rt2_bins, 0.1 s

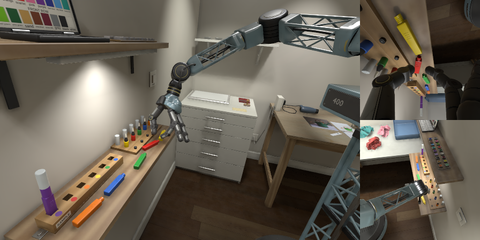R 708 -274 57, 28 38 -88, -83 55 -3, 25, tips 0 -25 176, 30 125 157, 0 23 178, -30 125 157. Base. Camera 646 447 443, -3 -91 -41, -100 0 7

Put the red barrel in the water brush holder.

0 129 129 125 128 127 123 212 128 128 128 128 128 128 128 128 128 128 128 128 128 128 128
